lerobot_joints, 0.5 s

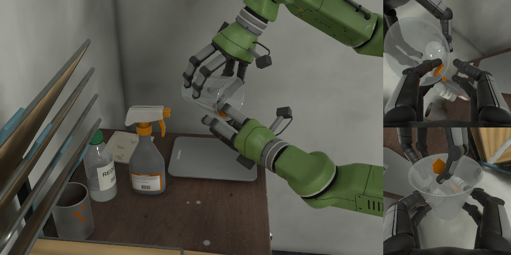R joints -7 -35 68 85 38 -105 -2, 517 -118 262, 51 16 -85, 59 65 48, 65, tips 18 -41 146, 18 40 147, -18 36 146, -18 -37 146. L joints -25 -28 30 78 -72 26 94, 492 -89 211, 70 -71 -1, -43 -42 -80, 20, tips 19 18 147, 18 -18 146, -18 -18 146, -18 18 146. Torso joints 831. Camera 468 644 659, 9 -84 -54, -99 -10 0
{"right_j1.pos": -7.4, "right_j2.pos": -35.0, "right_j3.pos": 68.5, "right_j4.pos": 85.4, "right_j5.pos": 38.4, "right_j6.pos": -105.3, "right_j7.pos": -1.7, "right_grip.pos": 52, "right_thumb_x.pos": 18.4, "right_thumb_y.pos": -41.1, "right_thumb_z.pos": 146.4, "right_index_x.pos": 18.4, "right_index_y.pos": 39.9, "right_index_z.pos": 146.6, "right_middle_x.pos": -18.4, "right_middle_y.pos": 36.1, "right_middle_z.pos": 146.2, "right_ring_x.pos": -18.4, "right_ring_y.pos": -36.9, "right_ring_z.pos": 146.2, "left_j1.pos": -24.9, "left_j2.pos": -27.6, "left_j3.pos": 29.5, "left_j4.pos": 77.9, "left_j5.pos": -71.8, "left_j6.pos": 26.1, "left_j7.pos": 93.6, "left_grip.pos": 16, "left_thumb_x.pos": 18.6, "left_thumb_y.pos": 18.3, "left_thumb_z.pos": 146.7, "left_index_x.pos": 18.4, "left_index_y.pos": -17.8, "left_index_z.pos": 146.5, "left_middle_x.pos": -18.4, "left_middle_y.pos": -18.1, "left_middle_z.pos": 146.5, "left_ring_x.pos": -18.4, "left_ring_y.pos": 18.2, "left_ring_z.pos": 146.5, "t1.pos": 831.5}

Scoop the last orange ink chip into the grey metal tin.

{"right_j1.pos": -7.4, "right_j2.pos": -35.1, "right_j3.pos": 68.5, "right_j4.pos": 85.5, "right_j5.pos": 38.3, "right_j6.pos": -105.2, "right_j7.pos": -1.8, "right_grip.pos": 40, "right_thumb_x.pos": 18.4, "right_thumb_y.pos": -35.2, "right_thumb_z.pos": 145.8, "right_index_x.pos": 18.4, "right_index_y.pos": 30.9, "right_index_z.pos": 145.7, "right_middle_x.pos": -18.4, "right_middle_y.pos": 27.1, "right_middle_z.pos": 144.9, "right_ring_x.pos": -18.4, "right_ring_y.pos": -28.0, "right_ring_z.pos": 145.0, "left_j1.pos": -24.6, "left_j2.pos": -28.2, "left_j3.pos": 29.6, "left_j4.pos": 78.4, "left_j5.pos": -72.0, "left_j6.pos": 26.5, "left_j7.pos": 93.5, "left_grip.pos": 16, "left_thumb_x.pos": 18.6, "left_thumb_y.pos": 18.5, "left_thumb_z.pos": 146.6, "left_index_x.pos": 18.4, "left_index_y.pos": -17.8, "left_index_z.pos": 146.4, "left_middle_x.pos": -18.4, "left_middle_y.pos": -18.2, "left_middle_z.pos": 146.8, "left_ring_x.pos": -18.4, "left_ring_y.pos": 18.2, "left_ring_z.pos": 146.8, "t1.pos": 831.5}
